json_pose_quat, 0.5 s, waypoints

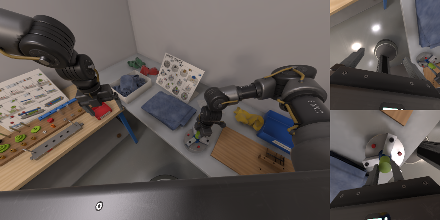R 397 -227 144, 0 0 -100, -100 -1 0, 33. L 431 238 369, 0 0 -100, 22 -97 0, 110. Base. Camera 124 -4 762, 60 -3 -80, -6 -100 0
{"right": {"position": [0.397, -0.227, 0.144], "rotation": [0.001, 0.709, -0.705, -0.001], "gripper": 0.033}, "left": {"position": [0.431, 0.238, 0.369], "rotation": [0.002, 0.994, 0.112, -0.001], "gripper": 0.110}, "base": [0.000, 0.000, 0.000]}

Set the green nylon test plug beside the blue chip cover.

{"right": {"position": [0.396, -0.226, 0.137], "gripper": 0.000}}
